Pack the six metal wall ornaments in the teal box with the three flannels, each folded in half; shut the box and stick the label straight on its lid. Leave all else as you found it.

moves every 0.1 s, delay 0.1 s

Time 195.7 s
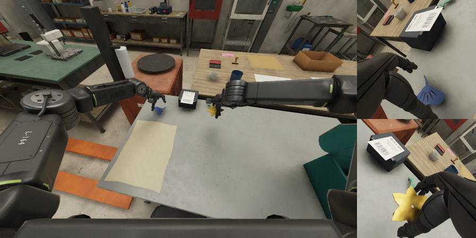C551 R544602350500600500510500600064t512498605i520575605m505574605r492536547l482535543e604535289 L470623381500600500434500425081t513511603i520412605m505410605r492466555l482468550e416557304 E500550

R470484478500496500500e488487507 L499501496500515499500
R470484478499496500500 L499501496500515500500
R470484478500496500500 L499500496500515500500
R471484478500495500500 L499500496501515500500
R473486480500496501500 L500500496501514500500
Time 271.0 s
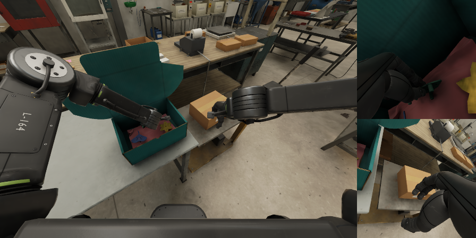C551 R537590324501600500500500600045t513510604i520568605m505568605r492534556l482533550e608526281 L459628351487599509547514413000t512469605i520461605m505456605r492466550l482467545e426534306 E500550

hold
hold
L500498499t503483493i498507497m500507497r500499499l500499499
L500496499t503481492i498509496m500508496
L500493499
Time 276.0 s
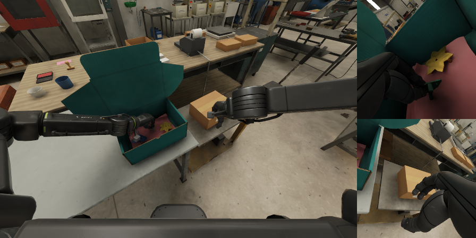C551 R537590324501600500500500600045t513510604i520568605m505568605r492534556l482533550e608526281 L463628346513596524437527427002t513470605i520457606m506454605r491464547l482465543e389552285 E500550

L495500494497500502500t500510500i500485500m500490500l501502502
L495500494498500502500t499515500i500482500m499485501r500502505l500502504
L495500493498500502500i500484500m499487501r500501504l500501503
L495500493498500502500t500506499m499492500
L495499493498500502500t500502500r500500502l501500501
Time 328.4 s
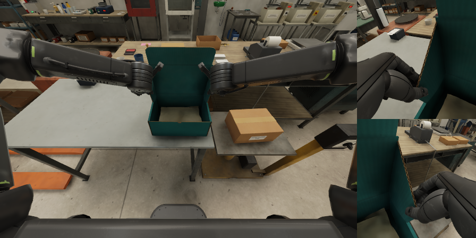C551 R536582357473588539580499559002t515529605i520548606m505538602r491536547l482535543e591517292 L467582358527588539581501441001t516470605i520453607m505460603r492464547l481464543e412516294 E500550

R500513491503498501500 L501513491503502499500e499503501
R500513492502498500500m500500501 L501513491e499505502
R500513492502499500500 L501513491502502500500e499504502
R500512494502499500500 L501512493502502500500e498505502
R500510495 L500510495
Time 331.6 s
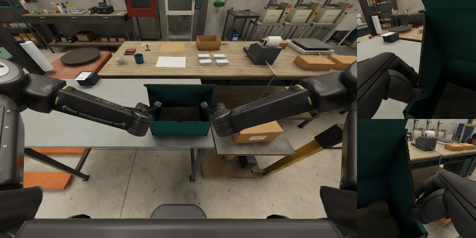C551 R537602348468578553575486565004t513528605i520549606m504538603r491536547l482535543e594530296 L466602349532578554575513436004t514472606i521452607m505460603r492464547l481464543e408533298 E500550

L502501500
Rt497509497i498492497
Rt499503499i499497499
Rt500499500i500501500m500501500
Rt500498500m500502500
Rt500498500i500502500m500503500
Rt500498500i500503500m500503500
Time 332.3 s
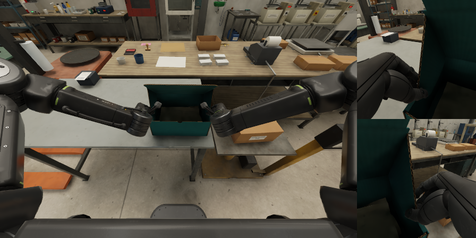C551 R537602348468579553575487565007t514526605i520550606m504539603r491536547l482535543e594530296 L466602348532578554575513435004t514472606i521452607m505460603r492464547l481464543e408533298 E500550

Rt500495500i500506500m500508501r500499501l500499501
Rt499495500i500507499m500513502r500500503l500500502
Rt499498500m501512502r500498505l500499503
Rt499501499r500499503l501498504
Rm501504501r500498503l501498504
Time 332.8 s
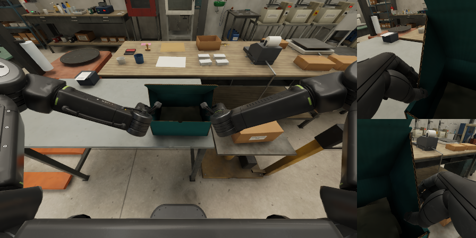C551 R537602348468579552574487566022t513521605i520558605m505554605r491534551l482534546e594530296 L466602348532578554575513435003t514472606i521452607m505460603r492464547l481464543e408533298 E500550

Rt500502500r500499503l500500502
Ri500499500l500500502
Ri500498500
Rr500500501
Ri500497500r500500501l500500501
hold
Ri500497500
hold
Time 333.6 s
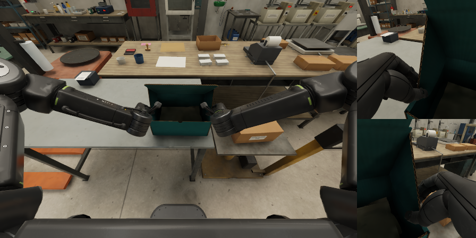C551 R537602348468579552574487566021t513523605i520557605m505556605r491533555l482533550e594530296 L466602348532578553575513435003t514472606i521452607m505460603r492464547l481464543e408533298 E500550

Ri500497500
R501500500
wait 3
R501499498t500498500i500500499m500502500
R502497496t500492500i500507500m500508500
R503495493t500487500i500515499m500513500
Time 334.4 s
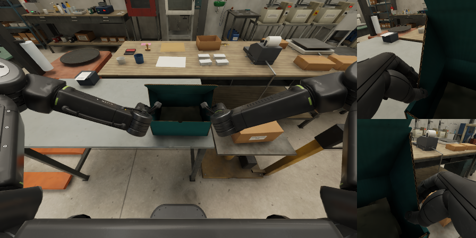C551 R537602348468579552574487566022t513522605i520556605m505557605r491533555l482533550e594530296 L466602348532578553575513435003t514472606i521452607m505460603r492464547l481464543e408533298 E500550

R505493491t500483500i501521499m500516500
R507491489t500483500i500520499m500516500
R508489487i500511500
R510487486499498499500i499503501
R511485486498497498500i500499501
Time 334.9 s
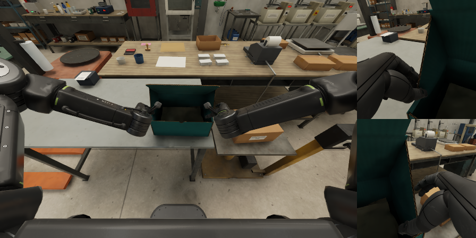C551 R540599345468579552574487566066t513501605i520580605m506578605r491533555l482533550e597529293 L466602348532578553575513435003t513472606i521453607m505460603r492464547l481464543e408533298 E500550

R514483488496494497500
R516481490495492496500i500499500
R518479491493489494500e528489466
R520478492492487493500e531495462
R520477493491486493500e533502460
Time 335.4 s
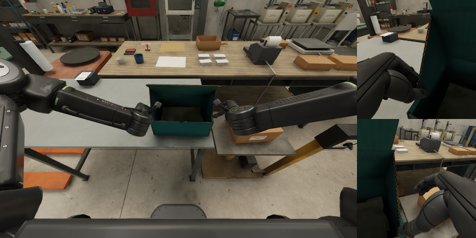C551 R546592340468584543565487575067t513500605i520579606m506578605r491533555l482533550e607524281 L466602348532578553575513435003t513472606i521453607m505460603r492464547l481464543e408533298 E500550

R520476493490485493500e531507460
R518475494491485493500e526509464
R516473493491485492500e522510468
R510470492492485491500e515507476
R505467491493486490500e509502483
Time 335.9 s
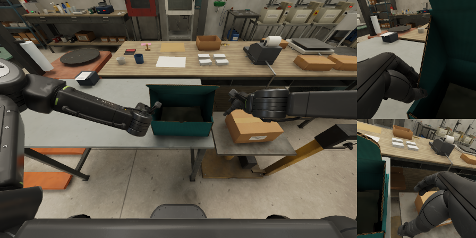C551 R553583337470592526549492587067t513500605i520579605m506579605r491533555l482533550e618527267 L466602348532578553575513435003t513472606i521452607m505460603r492464547l481464543e407533298 E500550

R499463491494486489500
R495461490495486488500
R492459490495486487500
R490459490496486487500
R488460491496486488500
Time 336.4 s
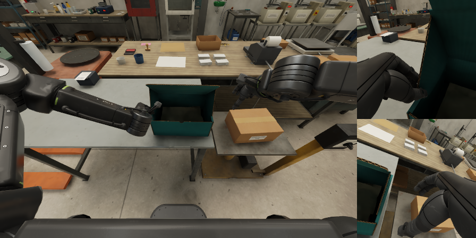C551 R552570334480597515532492594067t513500605i520579605m506579605r491533555l482533550e618524264 L466602348532578553575513435003t513472606i521452607m505460603r492464547l481464543e407533298 E500550

R484463493497487489500e485471502
R479468496498488490500e480468506
R473472500499490492500e476468510
R468477504501491493500e472471515
R464481507502492494500e469474519
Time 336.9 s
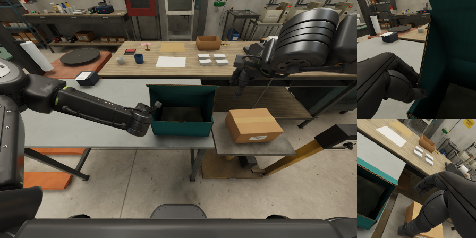C551 R545557332492599510515492598067t513500605i520579605m506579605r491533555l482533550e612513265 L466602349532578553575513435003t513472606i521452607m505460603r492464547l481464543e408533298 E500550

R461483509503493495500e467476521
R459485509503493496500e466478521
R459486510503493496500e465480521
R460487510502494496500e465482520
R463490512502495497500e466486520
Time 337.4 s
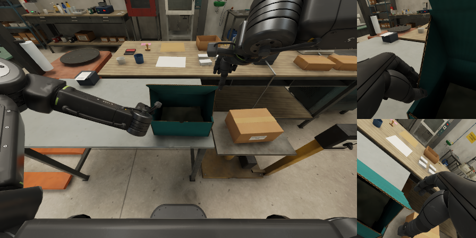C551 R530551336498599512505488599067t513500605i520579605m506579605r491533555l482533550e600503272 L466602348532578553575513435003t513472606i521453607m505460603r492464547l481464543e408533298 E500550

R465493514502496498500e468490519
R469498517502497499500e470494519
R472502519502498499500
R474505521
R475506522502499500500
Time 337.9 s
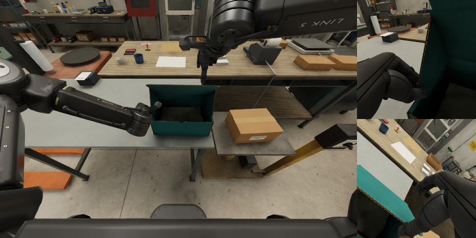C551 R517549344501599514500486599067t513500605i520579605m506579605r491533555l482533550e585499281 L466602348532578553575513435003t513472606i521453607m505460603r492464547l481464543e408533298 E500550

R476507522
R476506522
R476506522502500500500
R476506522
R478506521502500501500
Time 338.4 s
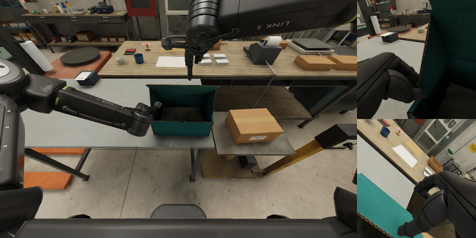C551 R507552353501599515500485599067t513500605i520579605m506579605r491533555l482533550e574500288 L466602348532578553575513435003t513472606i521453607m505460603r492464547l481464543e408533298 E500550

R481506518502500501500
R485504514
R490503509
R494501505
hold
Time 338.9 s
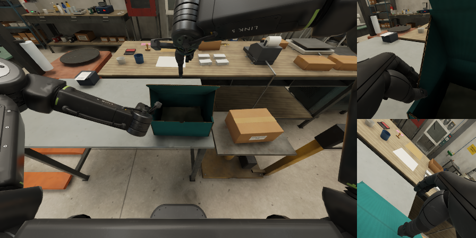C551 R501554358500599517500483599067t513500605i520579605m506579605r491533555l482533550e568502292 L466602348532578553575513435003t513472606i521453607m505460603r492464547l481464543e408533298 E500550

hold
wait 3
Rt500498500i499503500m500502500r500499504l501499501
Rt500494499i499507499m499506500r499502523l501497511
Rt500491499i498509499m498509500r497524543l499508532
Rt500492499m498509500r498548542l495535539
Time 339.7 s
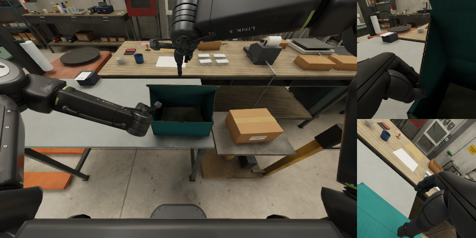C551 R501554359500599517500483599071t513498605i519582605m505581605r491532562l482531553e568502292 L466602348532578553575513435003t513472606i521453607m505460603r492464547l481464543e408533298 E500550

Ri499504499r499548524l493553525
Rr500534505
Rr500517498l499523495
Rr500509498l500510495
R501500498t500509501i500495501m500495500r500498499l501497501
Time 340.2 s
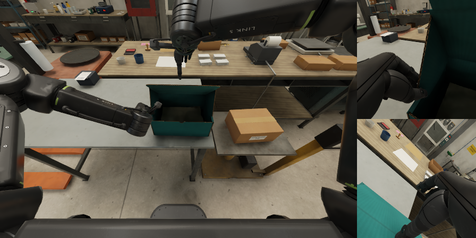C551 R501554359500599517500483599081t513490603i518587605m503590605r489587603l476583588e568502292 L466602348532578553575513435003t513472606i521453607m505460603r492464547l481464543e408533298 E500550

R500501497i500495501m500489500r500491500
R499502494500501500500t500508501i500497500r500495500
R499504492i500501499m500495500r500496500l499501500
R498505490501502500500i500503498m500498500r500497500
R498506489i500505498
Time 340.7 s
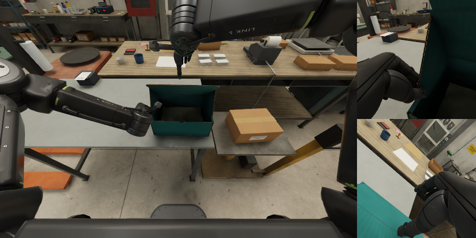C551 R500555357500599517500483599067t513499605i517579607m503579605r490581602l477578591e568502292 L466602348532578553575513435003t513472606i521453607m505460603r492464547l481464543e408533298 E500550

R498506490501502500500t500510501i500503500m500497500
R498506490t500501500i500506498m500500499
R499506491i500502499m500501500
R500506491500501500500i500499499m500501500
R500506492i500496499
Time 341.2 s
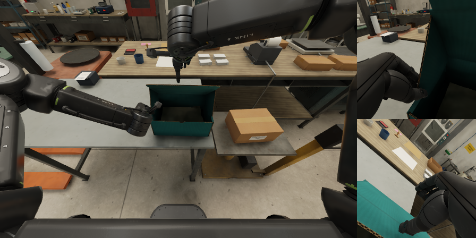C551 R499557354500598518502482598066t513503605i517583606m504578605r490579602l476580590e567502292 L466602348532578553575513435003t513472606i521453607m505460603r492464547l481464543e408533298 E500550

R500506493
R500506493t500512500i500496501m500496500e498499500
R501507494t500499500i500499500m499500500e498499500
R501507494t500496499m500501500
R501507494t500491499
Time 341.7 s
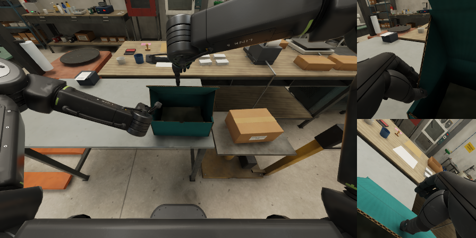C551 R499560352501598518503482598058t513507605i517577606m503577605r490579602l476580590e567501292 L466602348532578553575513435003t513472606i521453607m505460603r492464547l481464543e408533298 E500550

R501508494t500491499i500501500
R500509494t500492499
R500509495
R500509495t499493499
R501509495t499493499
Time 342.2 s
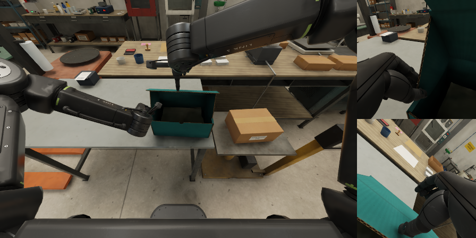C551 R499562350501598518503482598065t513501604i517579605m503579605r490579602l476580590e567501292 L466603348532578553575513435003t512472606i521453607m505460603r492464547l481464543e408533298 E500550

R501510496
R501510496
R501511497 Lt497482494i498509497
R501510497
R501509497
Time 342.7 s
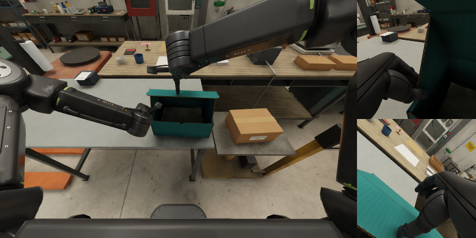C551 R499566349501598517503483598067t513499604i517579605m503579605r490579602l476580590e566502293 L467603348532578553575513435003t512473606i521454607m505460603r492464547l481464543e408533298 E500550

Rt499496500
R501505498t499497500
hold
hold
Rt499498499
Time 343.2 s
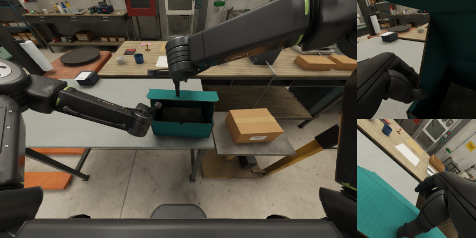C551 R499567349500598517503483598068t513498605i517579605m503579605r490579602l476580590e566503293 L467603348532578553575513435003t512473606i521454607m505460603r492464547l481464543e408533298 E500550

hold
hold
R501503498t499499500
R501505498500501500500
R502508497500502500500t499500500
R502510497
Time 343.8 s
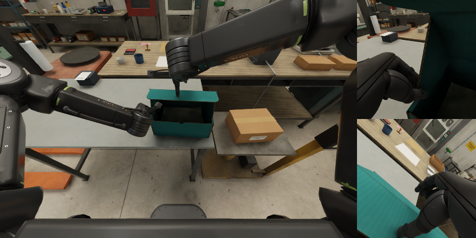C551 R499568349501599517504483598068t513499604i517579605m503579605r490579602l476580590e566503293 L467603348532578553575513435003t512473606i521454607m505460603r492464547l481464543e408533298 E500550

R502512498501502500500
R501512499t499500500 Lt498481494
R501513500
R501513500
R501513501
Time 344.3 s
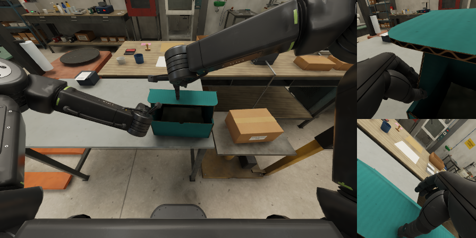C551 R499572349501599517506483598068t512499604i517579605m503579605r490579602l476580590e565505295 L467603348532578553575513435003t512473606i521454607m505460603r492464547l481464543e408533298 E500550

R501512502t499501500
R501512503500500500500
R502511504499500500500
R502512505497500500500t500502501
R502511505496500500500t500503501
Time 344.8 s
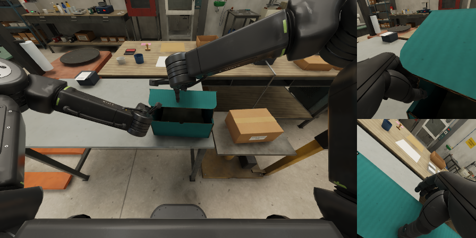C551 R499576350501599516506484599068t512498604i517579605m503579605r490579602l476580590e565506296 L467603348532578553575513435003t512473606i521454607m505460603r492464547l481464543e408533298 E500550

R502511506
R502510506498500500500t500504501
R502511507t500505501
R502510507499500500500
R502510508t500506501
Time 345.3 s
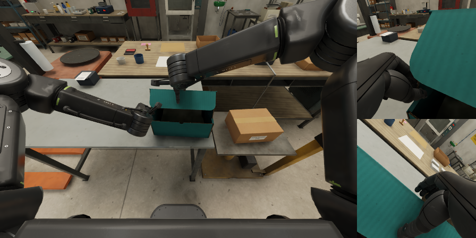C551 R499579352501599511506489599069t512497604i517579605m503579605r490579602l476580590e564509298 L467603348532578553575513435003t512472606i521453607m505460603r492464547l481464543e408533298 E500550

R502509508499500500500t500507501
R502509509498500500500
R502508509498500500500t500508501
R502507508497500500500
R502505507t500508500
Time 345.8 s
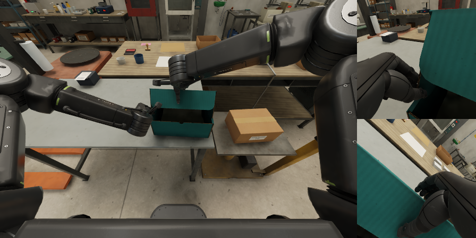C551 R500582355501600508505492600069t512498604i517579605m503579605r490579602l476580590e564512300 L467603349532578553575513435003t513472606i521453607m505460603r492464547l481464543e408533298 E500550

R501504504t500509500
hold
R501501501500500500500 Lt498482493i498511496
Rt500508501
Rt500508501
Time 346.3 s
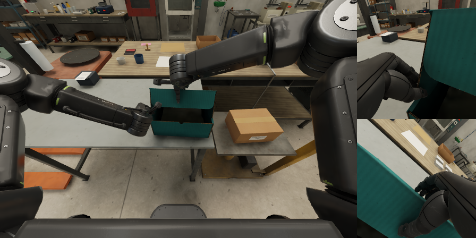C551 R500584357501600506506494600067t513500604i517579605m503579605r490579602l476580590e563513301 L466603349532578553575513435002t514471606i522453607m505460603r492464547l481464543e408533298 E500550

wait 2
Lt498486496i498508498
Lt499495499i499502500
Lt500501500i500499500m500499500
Lt500501500i500499500m500498500
Lt499502499i500498500m500497500
Lt499502499i500497500m500497500
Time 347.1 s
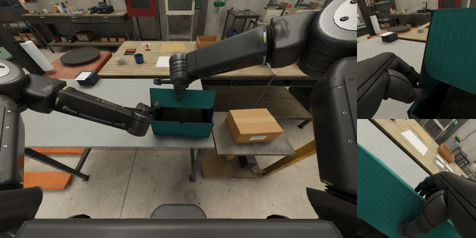C551 R500584357501600506506494600066t512500604i517579605m503579605r490579602l476580590e563513301 L466602348533579553574513435005t515474606i522452607m505459602r492464547l481464543e408533298 E500550

Lt499505499i500493500m500494501r500501501l500501501
Lt498509499i499488497m500487502r500502503l501502504
Rt501507501 Lt498509499i498483495m500484502r500502505l500501503
Lt499504500i498487497r500500504l501501504
Li500495500r500500503l500501503
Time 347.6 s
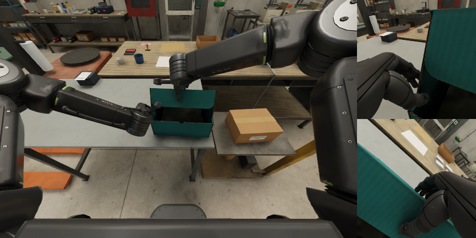C551 R500584357500600506506494600066t512501604i517579605m503579605r490579602l476580590e563513301 L467602348533579552574513434024t513482604i520443605m505446604r492466550l482466546e408533298 E500550

Li500502501l500501503
Lm500499501r500500502l500501502
Rt501506501
Lr500500502
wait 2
L500499498
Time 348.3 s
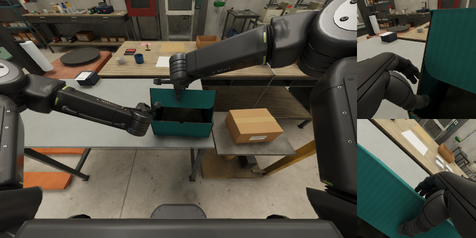C551 R500583357500600506505494600066t513501605i517579605m503579605r490579602l476580590e563513301 L467602348533579552574513434031t513483605i520439605m505440606r492466555l482468550e408533298 E500550

L500498497
L500497495e501495499
Rt501506501 L500496492e502492499
L500495489500501500500e503488498
Rt501505500 L499494487500501501500e502487497
Rt500505500i500497500m500499500r500496500l500496501 L497493487500502501500e498487495
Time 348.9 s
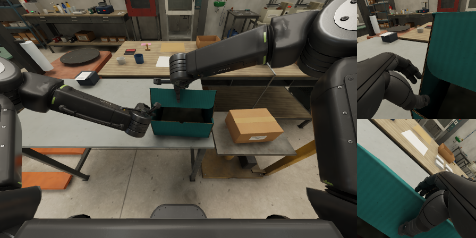C551 R500583357500600506505494600066t513500605i517579605m503579605r490579602l476580590e563513301 L466601346533579552574513434031t513483605i520439605m505440606r492466555l482468550e408530297 E500550

Rt500507500i500496500m500498500r500494500l500495502 L494492488500504502500e492490491
L489490490500506504500e482494486
Rt500507501r500498500 L483488492499507506500e473500480
L477486495498509509500e464503473
Rt500506501i500499501 L473484497498510510500e461506468
